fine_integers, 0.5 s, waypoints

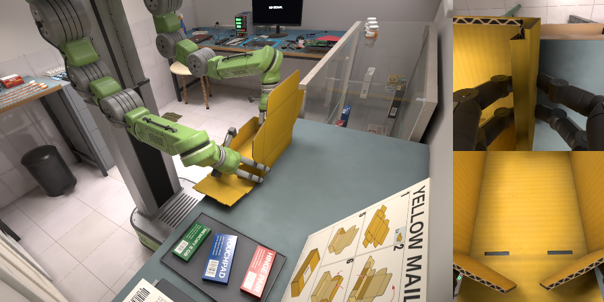R 568 -97 30, 2 68 -74, 100 -3 0, 126, tips 18 -91 135, 18 92 135, -18 82 140, -18 -81 141. L 575 122 28, 13 -16 -98, 5 99 -16, 4, tips 19 13 142, 18 -7 141, -18 -7 142, -18 12 143. Base. Camera 895 -583 544, -48 63 -61, 83 54 -10
56785,-9679,3042,-18214,-17598,-7069,12610,1777,-9051,13488,1842,9173,13491,-1842,8179,14021,-1842,-8112,14069,57499,12197,2779,624,29968,-2417,389,1871,1277,14246,1842,-711,14138,-1842,-737,14194,-1842,1240,14266,0,0,0

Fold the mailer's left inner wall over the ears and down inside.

56730,-9471,2917,-18254,-17672,-6991,12610,1823,-9024,13581,1842,8926,13643,-1842,8627,13813,-1842,-8575,13857,57561,11695,2342,513,30005,-513,0,1869,-290,13473,1842,1002,13137,-1842,874,13382,-1842,-1337,12856,-1,-3,0
